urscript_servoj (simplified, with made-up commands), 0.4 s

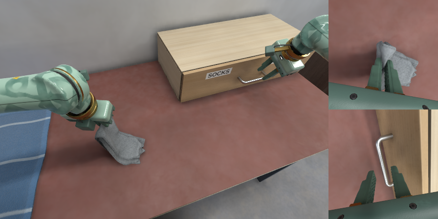R joints 73 46 -55 67 96 -90 -69, 650 -382 129, 35 12 -93, 88 31 37, 30. L joints 85 51 -89 130 93 -102 107, 427 187 117, 28 -2 -96, -7 -100 0, 7. Torso joints 304. Base. Head 0 52. Camera 155 0 532, 62 0 -79, 0 -100 0
right: servoj([1.2762, 0.8082, -0.9654, 1.1751, 1.6735, -1.5675, -1.1985])
right: rq_move(186)
left: servoj([1.4811, 0.8957, -1.5458, 2.2708, 1.6271, -1.7750, 1.8750])
left: rq_move(238)
set_torso([0.304])
set_base([0.000, 0.000, 0.0000])
set_head([0.0017, 0.9067])

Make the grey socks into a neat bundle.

right: servoj([1.2760, 0.8076, -0.9653, 1.1728, 1.6732, -1.5668, -1.2003])
left: servoj([1.3528, 1.0207, -1.5403, 2.2354, 1.4631, -1.6285, 1.6886])
left: rq_move(239)
